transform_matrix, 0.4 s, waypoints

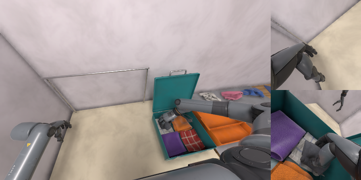R 412 -315 39, 1 0 -100, -1 100 0, 38, tips 17 18 124, 26 72 125, 6 72 124, -14 67 121. L 417 394 151, -20 0 -98, -98 -1 20, 80, tips 17 2 123, 28 -94 125, 6 -95 124, -17 -94 121. Base. Head -10 45. Camera 130 -14 757, 70 -12 -71, -17 -98 0
right matrix: -1.000 -0.010 0.008 0.412 -0.010 1.000 0.003 -0.315 -0.008 0.003 -1.000 0.039; gripper: 0.038; thumb: 0.017 0.018 0.124; index: 0.026 0.072 0.125; middle: 0.006 0.072 0.124; ring: -0.014 0.067 0.121
left matrix: 0.010 -0.979 -0.201 0.417 -1.000 -0.010 -0.003 0.394 0.001 0.201 -0.980 0.151; gripper: 0.080; thumb: 0.017 0.002 0.123; index: 0.028 -0.094 0.125; middle: 0.006 -0.095 0.124; ring: -0.017 -0.094 0.121
base: 0.000 0.000 0.000
head: -0.174 0.786

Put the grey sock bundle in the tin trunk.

right matrix: -1.000 -0.005 0.010 0.411 -0.005 1.000 0.015 -0.322 -0.010 0.015 -1.000 0.039; gripper: 0.037; thumb: 0.017 0.019 0.124
left matrix: 0.002 -0.980 -0.201 0.417 -1.000 -0.002 -0.001 0.394 0.001 0.201 -0.980 0.151; gripper: 0.079; middle: 0.006 -0.094 0.124; ring: -0.017 -0.095 0.121
base: 0.000 0.000 0.001
